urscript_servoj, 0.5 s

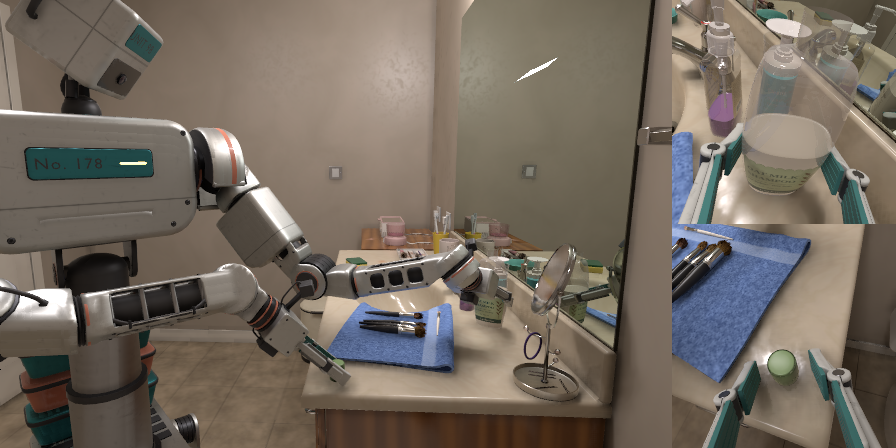R joints 59 -10 -89 76 -151 54 7, 456 318 26, 22 67 -71, 95 -32 0, 58. L joints 35 20 20 66 98 99 38, 531 798 77, -12 86 -50, 99 14 0, 79. Torso joints 327. Camera 1011 -159 428, -74 65 -15, 66 75 -1
servoj([1.0299, -0.1823, -1.5533, 1.3348, -2.6282, 0.9399, 0.1267]) # right
rq_move(153) # right
servoj([0.6045, 0.3469, 0.3471, 1.1487, 1.7045, 1.7207, 0.6599]) # left
rq_move(115) # left
set_torso([0.327])

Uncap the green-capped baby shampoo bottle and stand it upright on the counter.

servoj([0.6039, 0.3463, 0.3493, 1.1500, 1.7091, 1.7221, 0.6563]) # left
rq_move(53) # left
